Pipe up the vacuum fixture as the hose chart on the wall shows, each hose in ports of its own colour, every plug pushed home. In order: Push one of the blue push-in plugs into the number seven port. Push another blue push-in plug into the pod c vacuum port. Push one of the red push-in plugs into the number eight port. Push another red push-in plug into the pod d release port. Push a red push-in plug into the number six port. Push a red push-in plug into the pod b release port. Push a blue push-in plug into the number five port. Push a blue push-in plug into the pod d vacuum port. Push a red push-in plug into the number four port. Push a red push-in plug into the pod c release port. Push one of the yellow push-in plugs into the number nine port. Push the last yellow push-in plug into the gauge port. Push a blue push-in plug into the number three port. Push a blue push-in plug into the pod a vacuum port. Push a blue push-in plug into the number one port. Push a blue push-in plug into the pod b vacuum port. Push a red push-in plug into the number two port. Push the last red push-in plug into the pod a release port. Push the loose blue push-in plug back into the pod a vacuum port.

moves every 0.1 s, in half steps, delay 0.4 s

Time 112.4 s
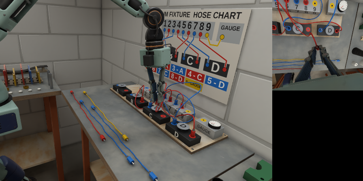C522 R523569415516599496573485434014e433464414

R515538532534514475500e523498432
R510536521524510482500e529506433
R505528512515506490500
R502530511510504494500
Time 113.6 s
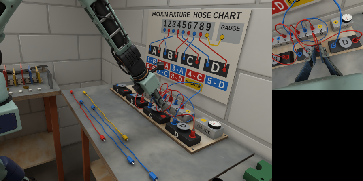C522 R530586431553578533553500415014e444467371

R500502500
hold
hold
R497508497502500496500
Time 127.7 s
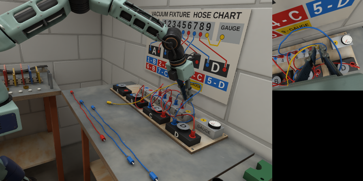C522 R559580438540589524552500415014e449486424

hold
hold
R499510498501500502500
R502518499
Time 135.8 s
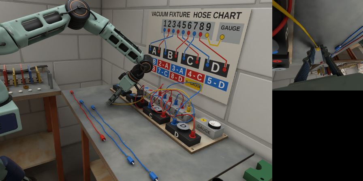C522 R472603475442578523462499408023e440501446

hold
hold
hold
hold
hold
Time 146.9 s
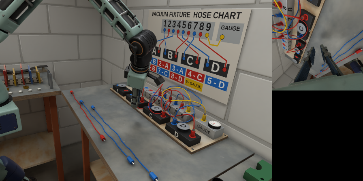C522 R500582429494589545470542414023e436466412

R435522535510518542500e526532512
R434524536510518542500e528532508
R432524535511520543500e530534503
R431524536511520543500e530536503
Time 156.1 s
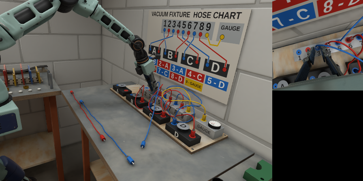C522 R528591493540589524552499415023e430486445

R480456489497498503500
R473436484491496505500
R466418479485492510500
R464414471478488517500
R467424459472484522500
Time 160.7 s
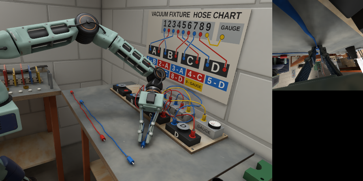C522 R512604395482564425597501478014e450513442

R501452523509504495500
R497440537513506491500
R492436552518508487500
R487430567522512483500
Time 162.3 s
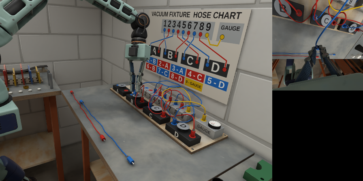C522 R501570442499595469585484450014e423473439

R468496597527512479500
R468496597525512481500
R469498593527512482500
R469500593527512482500
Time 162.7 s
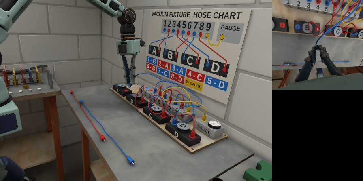C522 R494569463512599489577484439014e412466438

R468506591527512482500
R470518590525512481500
R470528587525512481500
R468536586525512481500
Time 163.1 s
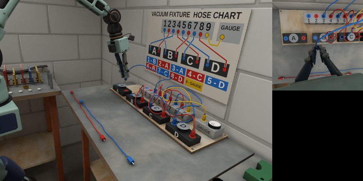C522 R487569485526596506569486429014e401463439

R470542584527510482500
R474544573522508483500
R480542560518508487500
R487538540512506492500
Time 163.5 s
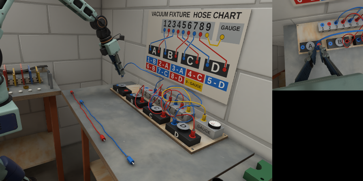C522 R480572504541589521560492420014e391466444

R493532522505502496500
R497524508
R498516501
R502508499
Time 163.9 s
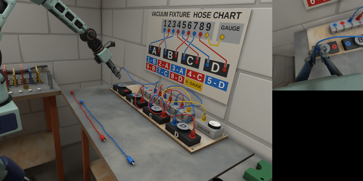C522 R475581521553579532553499415014e382475454

hold
R500500500
hold
R500502500
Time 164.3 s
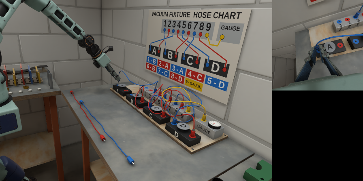C522 R474587524555577533552500414014e381480457

R497512500
R497522500
R497524500
R498520501
R497520500498500501500
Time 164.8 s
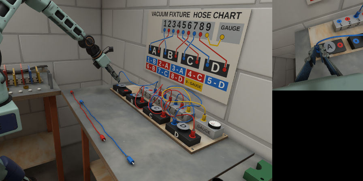C522 R474588524555577533552500415014e381480457

R497524500498500504500
R496532498497498505500
R494536500
R494532500494500505500
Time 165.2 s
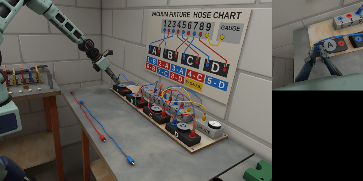C522 R473592524555577533552500414014e382482459

R493526498
R494516500495500504500
R496506498500500503500
R497500500
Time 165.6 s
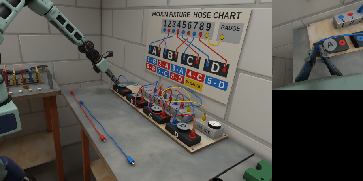C522 R473594524555577534552500415014e383483459

R500496500500500500500
R500494500
hold
hold
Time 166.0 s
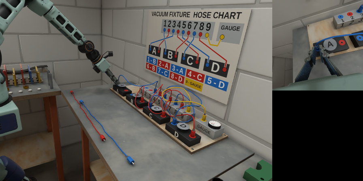C522 R473594524555577533552500414014e383483459

R500500500
hold
hold
hold
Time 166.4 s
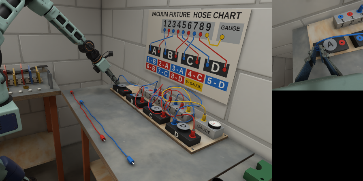C522 R473594524555577533552500415014e383483459

R500500500500500500510
R500500500500500500509
hold
R499500498
R499498498
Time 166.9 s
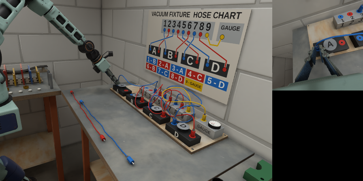C522 R473594524555577533552500415014e383483459

R495492497
R489482494
R480470489500502503500
R473460484502504509500
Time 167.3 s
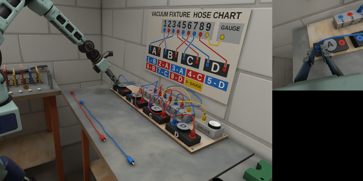C522 R473594524555577533552500415023e383483459

R469454479503510516500
R471456475505514524500
R474470473508520533500
R479486470509522540500
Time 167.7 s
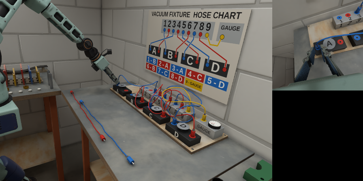C522 R471590522554577533552500414023e380479457

R480500467508524543500
R480506465508524543500
R479510460508524543500
R480512459510524545500
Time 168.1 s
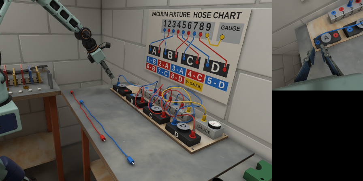C522 R464581517544584531541512410023e381469448

R480514459510524545500
R482514460510524542500
R479514460510524542500
R477516459510524545500e547504483
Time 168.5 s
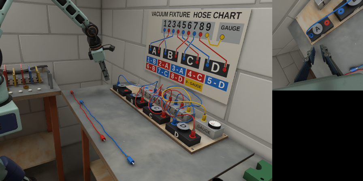C522 R460582509521593531517528406023e393463441

R480516459510524545500e545508488
R479516457510524542500
R479516457510524542500
R478518456510524545500
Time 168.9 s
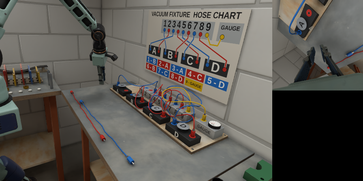C522 R455585500497593537489536408023e404461435

R478518456510524545500
R476520454510526545500
R475518456510524545500
R476520454510524545500
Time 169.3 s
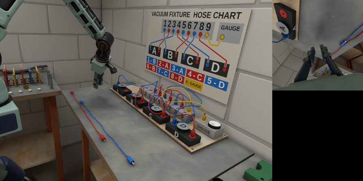C522 R450588491476585547460535415023e414463432

R475520453510524545500
R473518457511522540500
R475518459509520535500
R478514466505514524500
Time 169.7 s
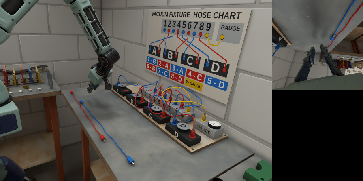C522 R445592482459570559435523428023e427469429

R483510475502508514500e521524500
R488506484501504507500e511514501
hold
hold
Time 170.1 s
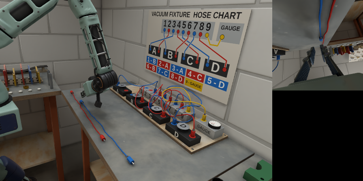C522 R439596472452551572419505442023e441478426

R500502500
hold
hold
R498506504
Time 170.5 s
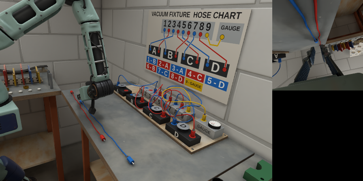C522 R436597468452546575416500446023e444481425

R495512510500500503500
R492520515
R490524516
R492524512
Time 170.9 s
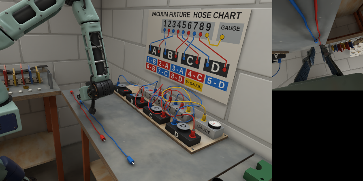C522 R436597468452547574416500446023e444481425

R495520507
R497514503
R498508501
hold
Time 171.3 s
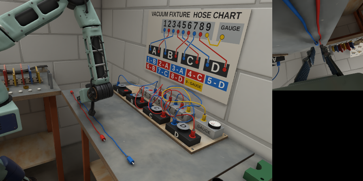C522 R435601471451546574416499446023e446485427

R501504502
R501504502499500498477
hold
hold
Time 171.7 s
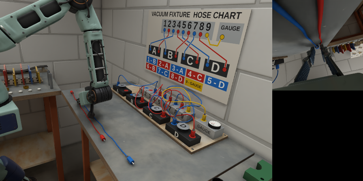C522 R434604472451546574416499446023e447487428

hold
R500504500500500500500
hold
hold
R503502503499500498500
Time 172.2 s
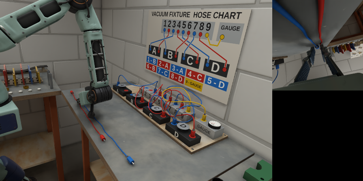C522 R434604472451546574416499446023e447487429

hold
hold
hold
R503494497
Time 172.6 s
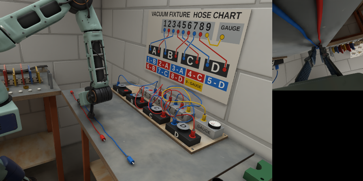C522 R434604472451546574416499445014e447488429

R506484495499498496500
R512466492498494491500
R519454494497490487500
R534444502496482477500
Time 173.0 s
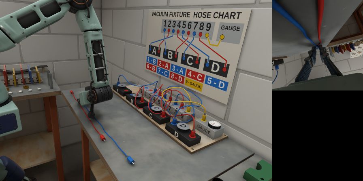C522 R434604472451546574416499445014e447487429

R549442513494476468500
R563446527491474463500
R574446536491472460500e445462510
R577448539491470460500
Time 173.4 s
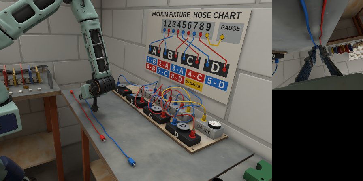C522 R438596471451552570420505440014e442480427

R576450542490470458500
R575454541491472460500
R571454539494472460500
R568456539493472461500
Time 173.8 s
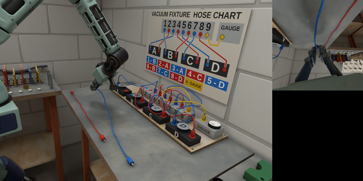C522 R452584477455569556438521424014e430469427

R567456537491474460500
R567458537491474460500
R566462536493474461500
R568470536493472461500
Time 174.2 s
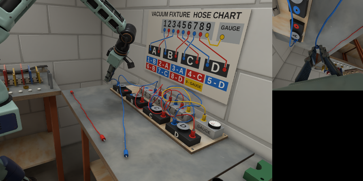C522 R469574485468585542465531411014e423466430

R567482537493472461500
R564500537493474461500e492524531
R563516533493474461500e492526533
R563532533493472461500
